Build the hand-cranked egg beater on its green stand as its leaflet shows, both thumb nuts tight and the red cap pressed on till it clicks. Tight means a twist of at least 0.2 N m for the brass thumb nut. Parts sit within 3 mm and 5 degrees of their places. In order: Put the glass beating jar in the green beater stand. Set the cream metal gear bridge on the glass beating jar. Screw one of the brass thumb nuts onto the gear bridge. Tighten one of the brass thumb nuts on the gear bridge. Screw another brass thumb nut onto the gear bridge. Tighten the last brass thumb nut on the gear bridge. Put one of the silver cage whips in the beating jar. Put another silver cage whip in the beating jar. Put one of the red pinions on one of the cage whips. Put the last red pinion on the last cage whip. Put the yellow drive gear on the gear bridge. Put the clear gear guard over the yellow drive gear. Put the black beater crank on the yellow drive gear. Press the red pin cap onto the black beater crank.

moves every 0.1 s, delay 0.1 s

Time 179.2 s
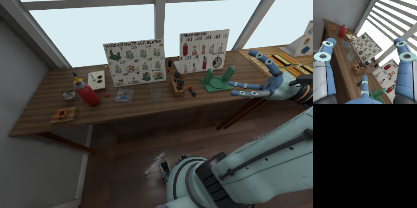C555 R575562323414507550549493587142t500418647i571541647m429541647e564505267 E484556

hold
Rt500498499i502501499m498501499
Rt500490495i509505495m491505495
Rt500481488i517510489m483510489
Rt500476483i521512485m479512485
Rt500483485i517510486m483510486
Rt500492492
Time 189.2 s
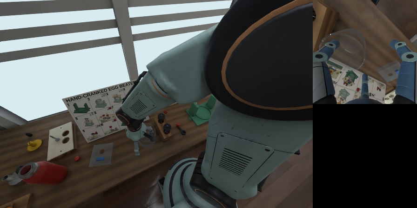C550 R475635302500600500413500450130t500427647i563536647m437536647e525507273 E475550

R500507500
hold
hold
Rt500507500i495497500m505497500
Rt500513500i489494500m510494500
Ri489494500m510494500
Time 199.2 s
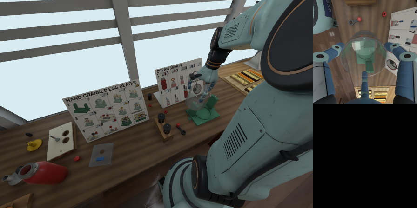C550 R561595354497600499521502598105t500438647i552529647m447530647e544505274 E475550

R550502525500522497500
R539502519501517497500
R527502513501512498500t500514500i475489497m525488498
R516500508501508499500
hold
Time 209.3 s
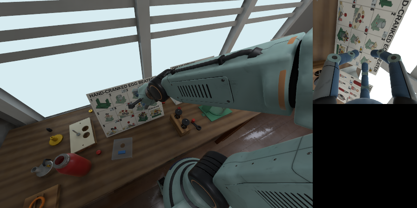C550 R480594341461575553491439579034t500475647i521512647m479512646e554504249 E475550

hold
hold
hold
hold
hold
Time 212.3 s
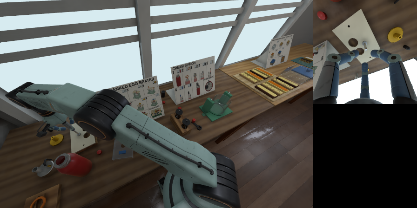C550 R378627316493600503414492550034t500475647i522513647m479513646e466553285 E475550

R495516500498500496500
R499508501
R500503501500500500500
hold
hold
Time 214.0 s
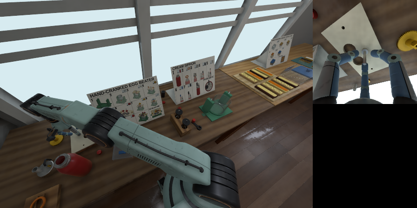C550 R376644317500600500413500549034t500475647i522513647m479513646e458575287 E475550

hold
hold
Rt500505500i496497500m504498500
hold
Rt500505500i495497500m504498500
Rt500505500i495498500m504497500
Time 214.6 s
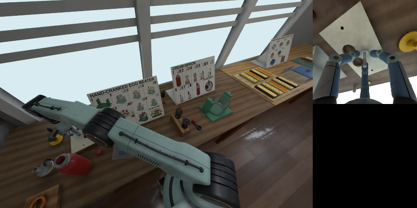C550 R376645317500600500413500549028t500479647i519511647m481511646e458575287 E475550

Rt500505500i495498500m504497500
Rt500505500i495497500m504497500
Rt500505500i495497500m504498500
Rt500505500i495497500m504498500
Rt500505500i495497500m504498500
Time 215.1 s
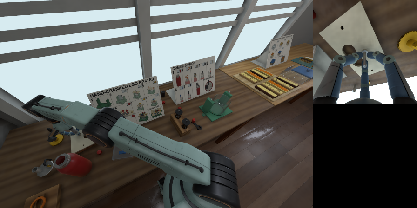C550 R376645317500600500413500549013t500486647i512507647m487508647e458575287 E475550

Rt500505500i495497500m504497500
Rt500500499i499499500m504497500
Ri499499499m505497500
Rt500506497i493496496m505498497
Rt500513495i485491491m511494492
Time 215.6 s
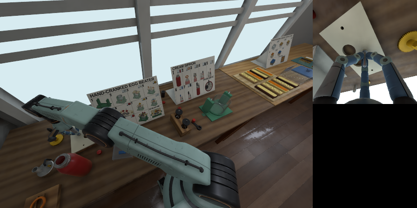C550 R376645317500600500413500549006t500488647i509505648m491505648e458575287 E475550

Rt500515493i482490488m514492489
hold
Ri483489489m514492491
Ri484489489
hold
R500498500
R500488500500501499500
R501474499501501499500t500514493i483488488m515491490
R506461493507503499500t500515492i481487487m517490488
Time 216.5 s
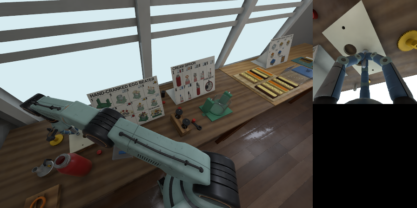C550 R377642316501600500413500550003t500491647i507505647m492505646e458576287 E475550

R513450486514507498500t500517490i479486484m519489486
R521445479520512498500t500518490i478485484m520489486
R528448477524515499500
R537454481524518501500
R546461489520519504500
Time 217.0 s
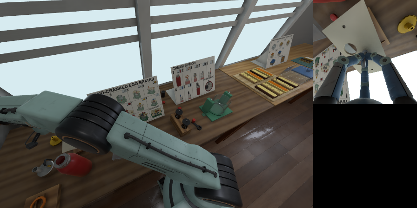C550 R387617309505595531424483563002t500491647i507505647m492504646e467548276 E475550

R555471500510519506500
R560480508501517507500
R562486514494515506500
R561490516490513505500
R560493518489512505500i479485484m521489485
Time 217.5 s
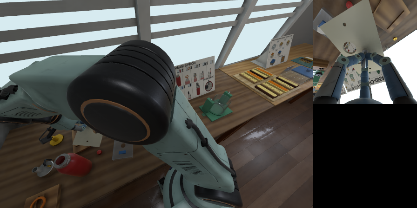C550 R413606311505592538448470580002t500491647i507505647m491504646e492521272 E475550

R560494520489511504500
R560495521489511503500
R560496521490511502500
R560497522491511501500
R560497522492510501500
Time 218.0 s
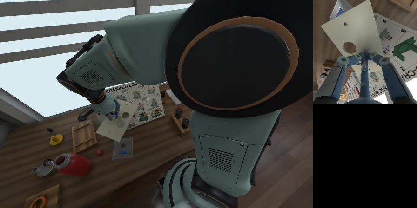C550 R449604323503599516470486594002t500491647i507505647m491504646e517510275 E475550

R559498522494510501500
R560498522494510500500
R558497521495510500500
R558498522496510499500
R559498522496510499500
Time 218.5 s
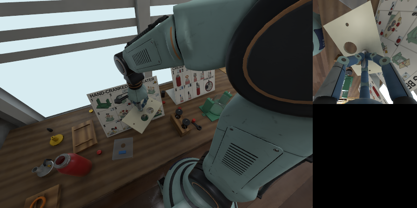C550 R481603334502600504488496599002t500491647i507505647m491504646e532506272 E475550

R560498523497510499500
R559498522498510499500
R559498522498510499500
R559497523498510498500i480485484m522489484
R560498523498510498500
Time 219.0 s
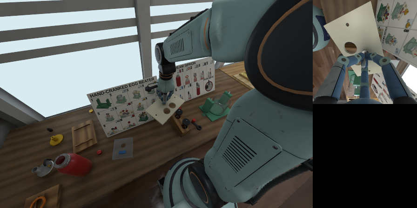C550 R513603346502600498507502600002t500491647i507505647m491504646e538505271 E475550

R559498523498509498500
R559498523499509498500
R559498522499510498500
R559499523499510498500
R559499523499510498500
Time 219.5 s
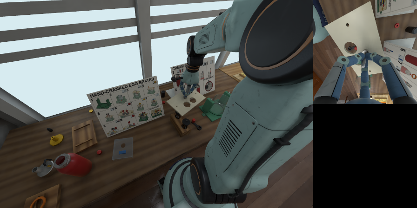C550 R544602358502600495525505597002t500491647i507505647m491504646e541507279 E475550

R559498523499509498500
R560498523500509497500
R560499523500510497500i481484484
R559500523499510498500
R560501523499510498500
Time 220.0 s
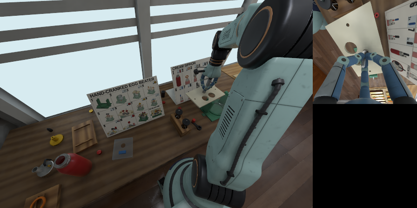C550 R573602369503600493540505592002t500491647i507504647m492504646e549511293 E475550

R560503524500510498500
R558505523500509498500
R553511520500508498500
R544516516500507498500
R528517511500504498500
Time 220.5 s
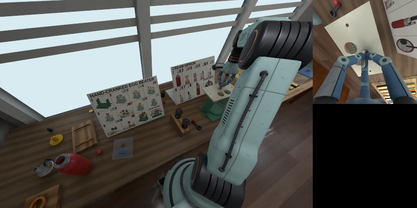C550 R606606381503600491557506582002t500491647i507504647m492504646e564523310 E475550

R513515505500502498500
R503509502
hold
hold
hold
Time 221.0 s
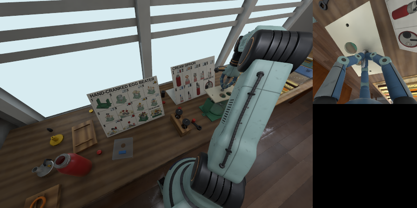C550 R612611383505599491559505581002t500491647i507504647m492504646e569528315 E475550

hold
hold
hold
hold
R500499500
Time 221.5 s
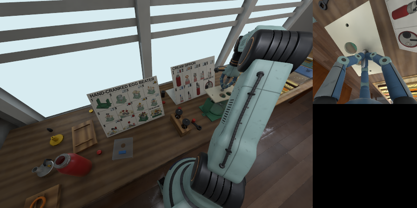C550 R612611383505599491559505581002t500491647i507504647m492504646e569528315 E475550

hold
hold
R500499500500499500500
hold
Rt500518489i481485485
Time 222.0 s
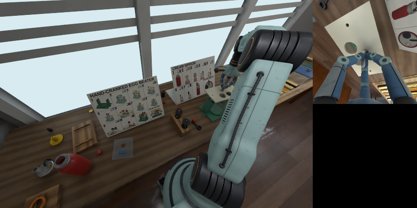C550 R612611384505599491558505581002t500491647i507504647m492504646e569528315 E475550

hold
R500499500499500501500
R500499500499499501500
hold
hold
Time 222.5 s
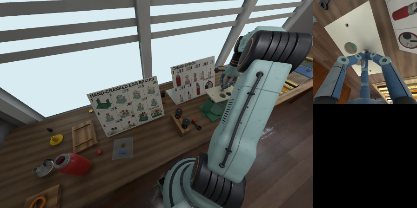C550 R612612384504599490558506582002t500491647i507504647m492504646e569529315 E475550

R499499499
hold
R500499500500499500500
R500499500
hold
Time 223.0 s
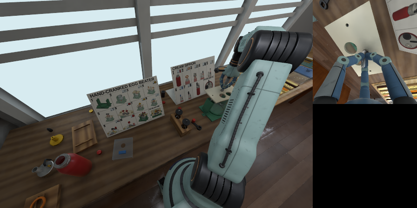C550 R612612384504599490557506582002t500491647i507504647m492504646e569529315 E475550

hold
hold
R500499500499499500500
hold
hold
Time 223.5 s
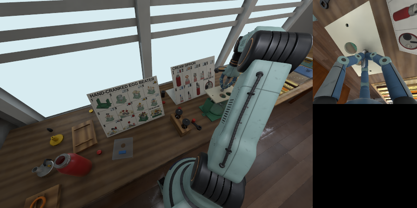C550 R612612383504599490556506583002t500491647i507504647m492504646e569529315 E475550

R499499500
hold
R500499500500499500500
R500499500
hold
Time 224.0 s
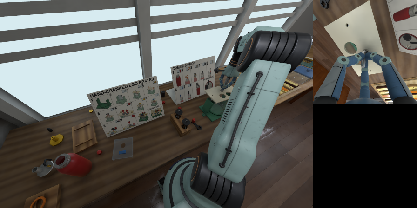C550 R612612384504599490556506583002t500491647i507504647m492504646e569529315 E475550

hold
R500499500
R500499500500499501500
hold
R500499500
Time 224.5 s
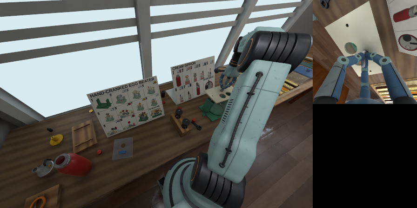C550 R611612384503599490555507583002t500491647i507504647m492504646e569529315 E475550

hold
hold
R500499500499499500500
hold
R499500500
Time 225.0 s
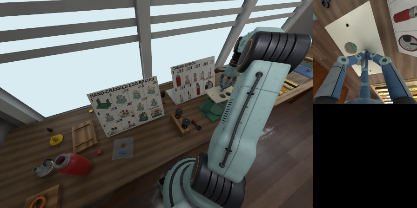C550 R611612384503599489554507584002t500491647i507504647m492504646e569529316 E475550

hold
hold
R500499500500499500500
hold
hold
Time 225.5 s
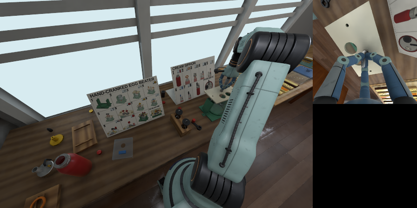C550 R611613384503599489553508584002t500491647i507504647m492504646e569529316 E475550

hold
hold
R500499499500499500500
hold
R500499500t500519489i482485486m521488484
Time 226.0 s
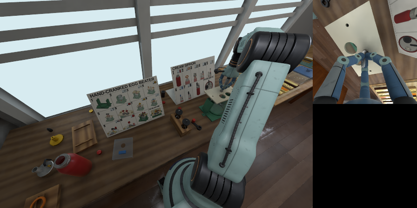C550 R611613384503599489552507585002t500491647i507504647m492504646e569529316 E475550

hold
hold
hold
R499499500499499500500
hold
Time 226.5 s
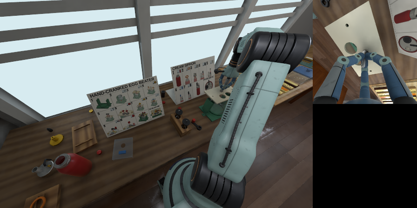C550 R611613384503599489552508585002t500491647i507504647m492504646e569529316 E475550

R500499500
hold
hold
R500499500500499501500
hold
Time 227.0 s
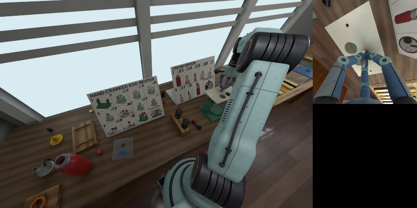C550 R611613384503599489551508585002t500491647i507504647m492504646e569530316 E475550

hold
R499499499
hold
R500499500500499500500
hold
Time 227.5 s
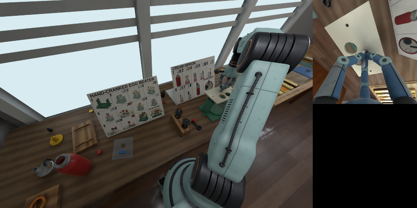C550 R611613384502599489551509586002t500491647i507504647m492504646e570530316 E475550

R500499500
hold
R499499500
R500499500499499500500
R500500500
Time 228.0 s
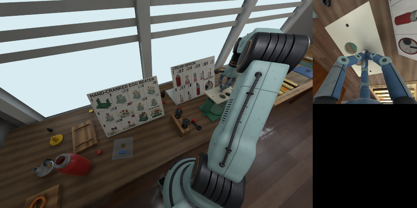C550 R611613384502599489550509586002t500491647i507504647m492504646e570530316 E475550

hold
hold
hold
R500499500500499500500
hold
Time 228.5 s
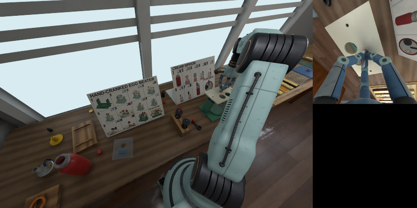C550 R611614384502599488549509587002t500491647i507504647m492504646e570530317 E475550

hold
hold
hold
hold
hold
